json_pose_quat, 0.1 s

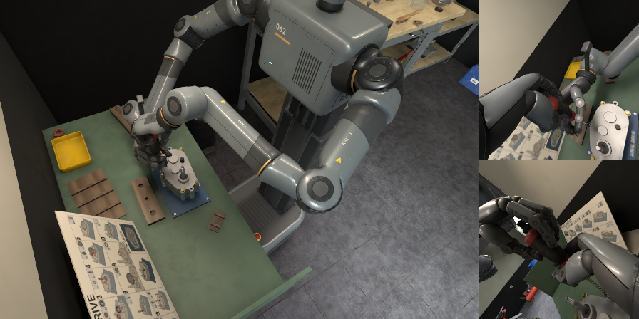R 503 -92 1082, -40 91 0, 91 40 0, 5, tips 17 36 123, 24 57 124, 6 57 124, -14 58 121. L 513 -115 1137, 0 0 -100, -67 75 0, 27, tips 17 -26 123, 26 -69 124, 6 -72 124, -13 -42 57. Base. Camera 698 392 1807, -42 -39 -82, -77 62 10
{"right": {"position": [0.503, -0.092, 1.082], "rotation": [0.592, -0.387, -0.593, -0.385], "gripper": 0.005, "thumb": [0.017, 0.036, 0.123], "index": [0.024, 0.057, 0.124], "middle": [0.006, 0.057, 0.124], "ring": [-0.014, 0.058, 0.121]}, "left": {"position": [0.513, -0.115, 1.137], "rotation": [0.002, 0.356, -0.934, 0.001], "gripper": 0.027, "thumb": [0.017, -0.026, 0.123], "index": [0.026, -0.069, 0.124], "middle": [0.006, -0.072, 0.124], "ring": [-0.013, -0.042, 0.057]}, "base": [0.000, 0.000, 0.000]}

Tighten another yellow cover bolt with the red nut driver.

{"right": {"gripper": 0.004, "index": [0.024, 0.056, 0.124]}, "left": {"position": [0.514, -0.115, 1.137], "rotation": [0.002, 0.360, -0.933, 0.001], "gripper": 0.034, "thumb": [0.017, -0.022, 0.123], "index": [0.026, -0.073, 0.124], "middle": [0.006, -0.076, 0.124]}}
